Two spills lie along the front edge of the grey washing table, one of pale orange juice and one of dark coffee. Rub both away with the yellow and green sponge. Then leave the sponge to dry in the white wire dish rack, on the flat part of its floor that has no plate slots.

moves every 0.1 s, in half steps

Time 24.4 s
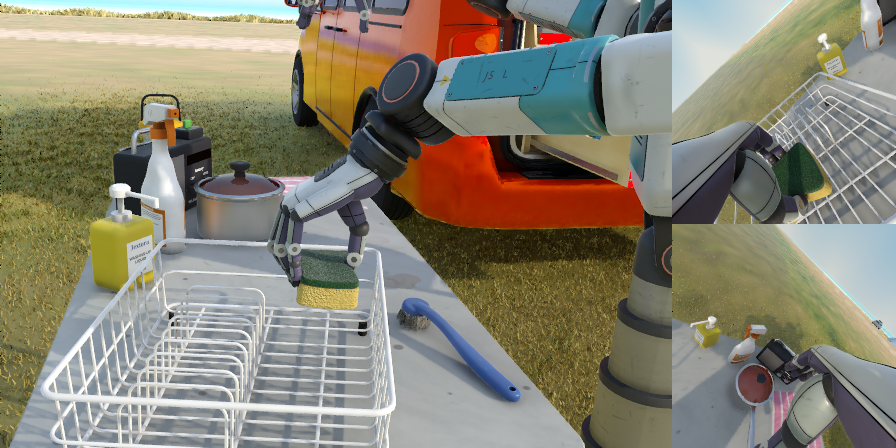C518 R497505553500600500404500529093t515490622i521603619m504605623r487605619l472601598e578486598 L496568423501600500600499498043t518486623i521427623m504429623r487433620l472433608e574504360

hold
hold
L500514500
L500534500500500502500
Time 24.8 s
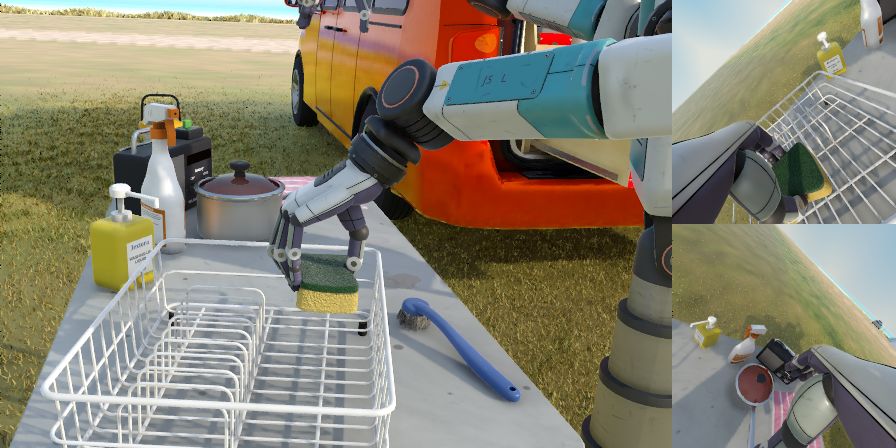C518 R497505553500600500404500529093t515490622i521603619m504605623r487605619l472601598e578486598 L496570423501600500600499498043t518486623i521427623m504429623r487433620l472433608e574504360

L500556500
L502572500
L502580500
L502578500
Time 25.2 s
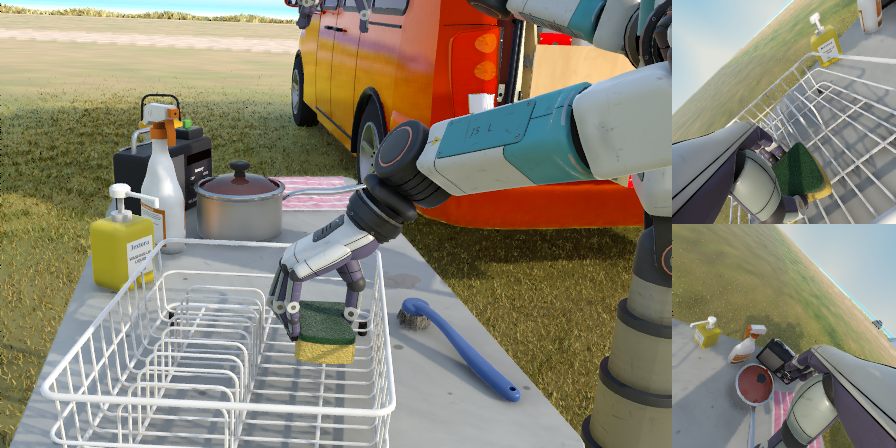C518 R497505553500600500404500529093t515490622i521603619m504605623r487605619l472601598e578486598 L496586423501600500600499498043t518486623i521427623m504429623r487433620l472433608e570508362

L502560502
L500542500
L500532500
L502526500
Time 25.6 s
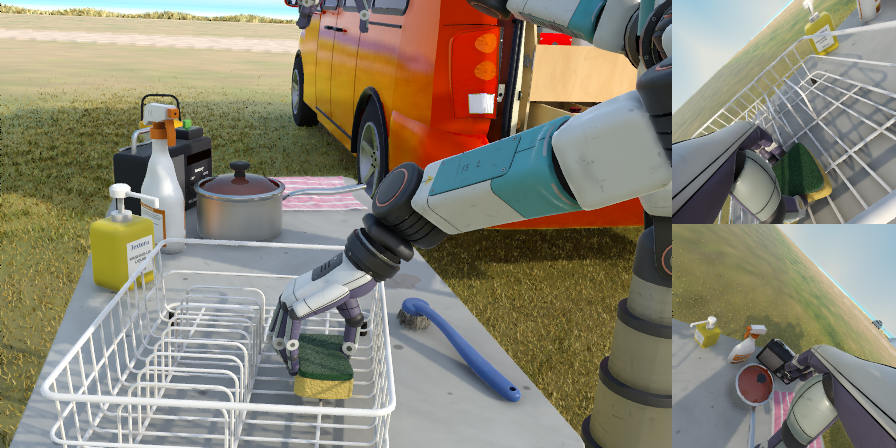C518 R497505553500600500404500529093t515490622i521603619m504605623r487605619l472601598e578486598 L496596423501600500600499498043t518486623i521427623m504429623r487433620l472433608e567511363

L502514500
hold
hold
hold
